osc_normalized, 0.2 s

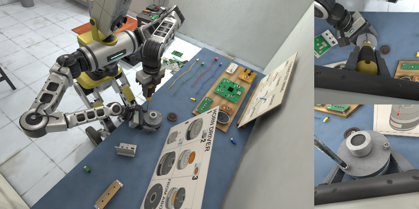R 440 -51 804, 57 66 -50, 76 -65 0, 92. L 403 -56 994, 0 -1 -100, 7 100 -1, 32. Base. Camera 749 -440 1538, -39 51 -77, 71 69 10

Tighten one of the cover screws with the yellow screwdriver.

[0.000, 0.000, 0.000, 0.000, 0.000, 0.000, -0.60, 0.003, 0.008, 0.005, 0.012, 0.005, 0.712, 0.68, 0.000, 0.000, 0.000]
